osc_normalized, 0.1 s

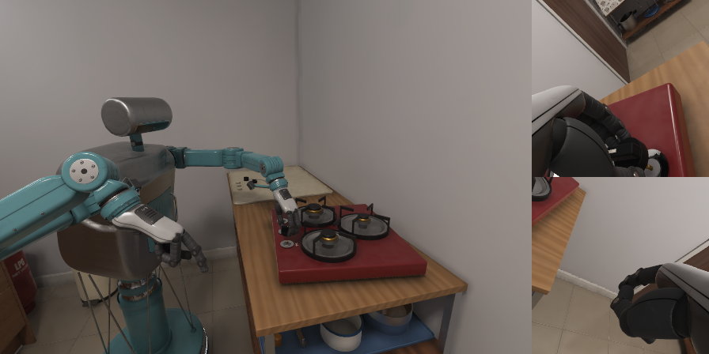R 403 -440 233, 0 0 -100, 99 -17 0, 0, tips 32 78 95, 29 110 121, 5 40 64. L 628 -87 119, -1 0 -100, -59 81 0, 29, tips 15 -24 124, 21 -69 125, 4 -68 125. Base. Camera 626 -828 529, -7 95 -29, 100 6 -5

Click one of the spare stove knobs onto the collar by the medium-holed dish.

[0.000, 0.000, 0.000, 0.000, 0.000, 0.000, 1.00, 0.000, 0.000, 0.000, 0.000, 0.000, 0.000, 0.000, 0.000, 0.000, 0.000, 0.000, 0.000, 0.000, 0.000, 0.000, 0.70, 0.000, 0.000, 0.000, 0.000, 0.000, 0.000, 0.000, 0.000, 0.000, 0.000, 0.000, 0.000]
